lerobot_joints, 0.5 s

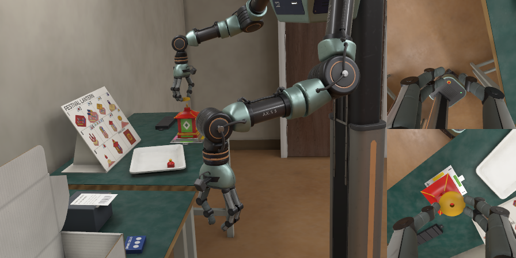R joints -7 60 77 62 -77 -50, 377 -604 207, 0 0 -100, 79 62 0, 43, tips 0 -30 145, 12 31 147, -12 30 146. L joints 10 21 72 20 -83 126, 460 394 95, 1 0 -100, 68 -74 0, 26, tips 0 22 146, 12 -20 146, -12 -20 146. Torso joints 917. Base. Camera 658 1337 583, -15 -95 -26, -98 18 -7
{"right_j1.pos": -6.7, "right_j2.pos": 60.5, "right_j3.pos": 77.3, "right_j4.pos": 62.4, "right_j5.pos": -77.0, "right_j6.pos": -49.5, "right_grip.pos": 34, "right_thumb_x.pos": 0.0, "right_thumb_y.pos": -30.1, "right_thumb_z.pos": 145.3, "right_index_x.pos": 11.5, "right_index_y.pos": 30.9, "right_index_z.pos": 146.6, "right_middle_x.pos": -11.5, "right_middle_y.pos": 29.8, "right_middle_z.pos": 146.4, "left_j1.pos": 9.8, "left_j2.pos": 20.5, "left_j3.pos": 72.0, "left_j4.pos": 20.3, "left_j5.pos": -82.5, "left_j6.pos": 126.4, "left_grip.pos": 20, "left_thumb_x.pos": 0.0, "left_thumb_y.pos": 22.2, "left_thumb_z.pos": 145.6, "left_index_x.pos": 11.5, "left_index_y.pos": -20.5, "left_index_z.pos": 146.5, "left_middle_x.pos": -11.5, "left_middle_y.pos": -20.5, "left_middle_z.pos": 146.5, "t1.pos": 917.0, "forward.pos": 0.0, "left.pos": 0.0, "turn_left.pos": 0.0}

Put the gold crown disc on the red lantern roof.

{"right_j1.pos": -7.7, "right_j2.pos": 61.6, "right_j3.pos": 71.8, "right_j4.pos": 65.1, "right_j5.pos": -74.0, "right_j6.pos": -54.3, "right_grip.pos": 23, "right_thumb_x.pos": 0.0, "right_thumb_y.pos": -19.0, "right_thumb_z.pos": 142.3, "right_index_x.pos": 11.5, "right_index_y.pos": 21.0, "right_index_z.pos": 144.6, "right_middle_x.pos": -11.5, "right_middle_y.pos": 20.9, "right_middle_z.pos": 144.6, "left_j1.pos": 9.8, "left_j2.pos": 20.5, "left_j3.pos": 72.1, "left_j4.pos": 20.3, "left_j5.pos": -82.5, "left_j6.pos": 126.4, "left_grip.pos": 21, "left_thumb_x.pos": 0.0, "left_thumb_y.pos": 22.5, "left_thumb_z.pos": 145.6, "left_index_x.pos": 11.5, "left_index_y.pos": -20.8, "left_index_z.pos": 146.6, "left_middle_x.pos": -11.5, "left_middle_y.pos": -20.8, "left_middle_z.pos": 146.6, "t1.pos": 917.0, "forward.pos": 0.0, "left.pos": 0.0, "turn_left.pos": 0.0}
